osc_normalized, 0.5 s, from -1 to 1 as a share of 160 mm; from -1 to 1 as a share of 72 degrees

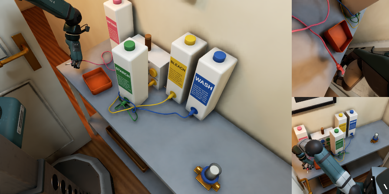R 432 -256 68, 23 47 -85, -93 -15 -33, 3, tips 18 34 106, 18 59 108, 7 45 63. Base. Camera -374 -441 760, 58 -14 -80, -25 -97 -1

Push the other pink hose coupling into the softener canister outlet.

[0.071, -0.117, 0.050, 0.081, -0.208, 0.412, 1.00, 0.000, 0.000, 0.000, 0.000, 0.000, 0.000, 0.000, 0.000, 0.000, 0.000, 0.000, 0.000]
